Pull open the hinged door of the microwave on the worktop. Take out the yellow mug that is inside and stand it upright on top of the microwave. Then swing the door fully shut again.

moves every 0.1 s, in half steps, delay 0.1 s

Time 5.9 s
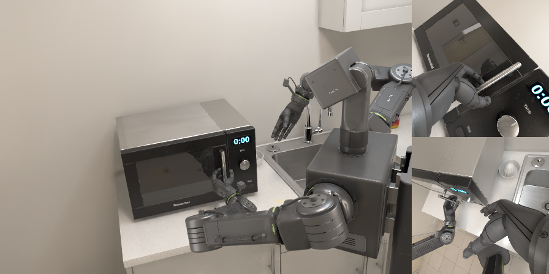C524 R552639562454554430472567569080t513490603i518589604m503590605r489590602l476588586e654604562 L501675562526479594596500474029t513481605i518441605m503439605r490440602l477436592e485657453

Lt500496500m500504500r500505500l500504500
Lt500496500i500505500m500504500r500505500l500504500
Lt500496500i500505500m500504500r500505500l500504500
Lt500496500i500505500m500504500r500505500l500505500
Lt500495500i500505500m500504500r500505500l500505500
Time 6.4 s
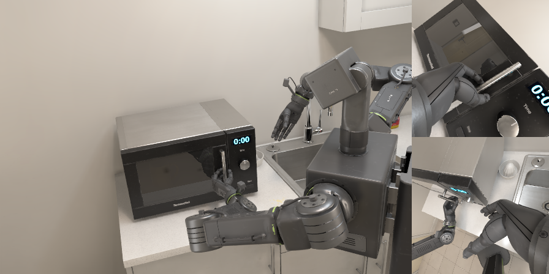C524 R552639562454554430472567569080t513490603i518589604m503590605r489590602l476588586e654604562 L501675562526479594596500474016t513475605i518448605m503445605r490448602l477442592e485657453

Lt500495500i500505500m500504500r500505500l500506500
Lt500495500i500505500m500504500r500505500l500506500
Lt500495500i500505500m500504500r500506500l500506500
Lt499495500i500505500m500504500l500506500
Lt499495500m500504501l500506500
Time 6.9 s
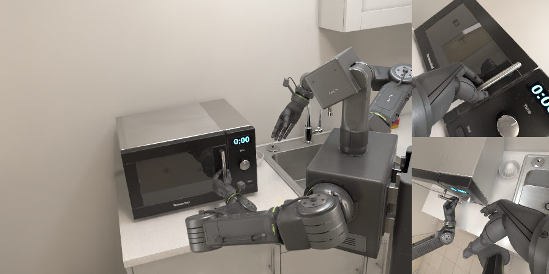C524 R552639562454554430472567569080t513490603i518589604m503590605r489590602l476588586e654604562 L501675562526479594596500474003t513468605i518455606m503451605r489456603l477451592e485657453

Lt500500499m500504500
Lt500500499m500505500
Lt501489496i499508497m500502498r500504500l501505499
Lt503474489i498515494m500504497
Lt505463478i498521489m500507495
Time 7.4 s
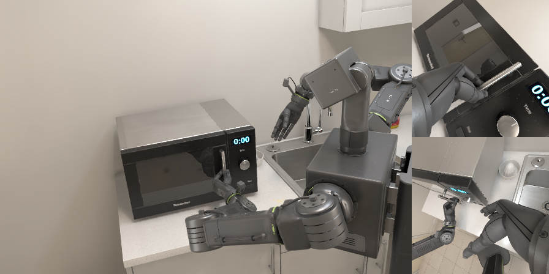C524 R552639562454554430472567569080t513490603i518589604m503590605r489590602l476588586e654604562 L501675562526479594596500474000t513467604i518457606m504457604r489459603l477458592e485657453

Lt506463476i496523488
R500498496 Lt505465477m501505497l501502499
Lt506467479i496523487l502503499
Lt506467479i497525486
hold
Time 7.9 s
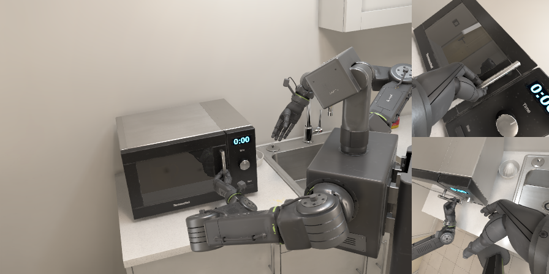C524 R552639562454554430472567569080t513490603i518589604m503590605r489590602l476588586e654604562 L502675562526479594596500474000t513463603i518457606m504461602r490462602l477458592e485658454

hold
Re499516510
Re499544523
Re496570534
Re490584540
Re489586538
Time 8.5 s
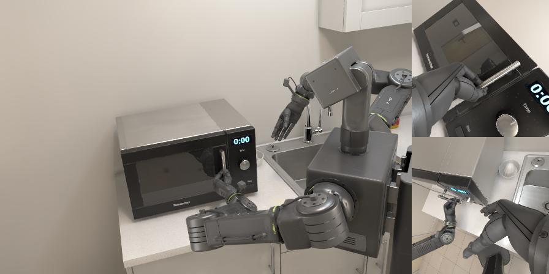C524 R552639562453554430472567569080t513490603i518589604m503590605r489590602l476588586e654608565 L502675562526479594596501474000t513463603i518458605m504461602r490462602l476458592e486657454

Re484576534
Re481564529
Re481554524
Re482550521
Re483544519
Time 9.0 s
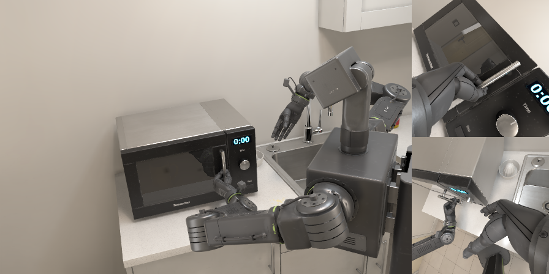C524 R552639562453554430472567569080t513490603i518589604m503590605r489590602l476588586e651623571 L502675562526479594596501474000t513463603i518458605m504461602r490462602l476458592e486657454

Re484538516
Re484534516 Lt505467480i497523487l503504498
Re486532512 Le499502498
R500502496497504499500 L498498488
R498510492492506498500 L499498478500502500500
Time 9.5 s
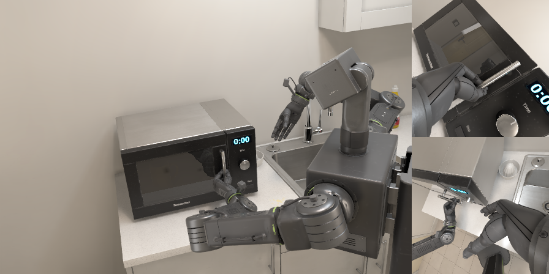C524 R552639562453554430472567569080t513490603i518589604m503590605r489590602l476588586e648630574 L502675562526479594596501474000t512463603i518458605m504461602r490462602l477458592e485658454

R496522489484514495500 L503498460500506500500
R492532482476520493500 L505498438500510500500
R485540472470528491500 L503498407500514500500t506466477i497523488l501502499e466484430
R477546462467532491500 L502498375499516498500e459478406
R462554460467536491500 L492498365499518498500e460470390
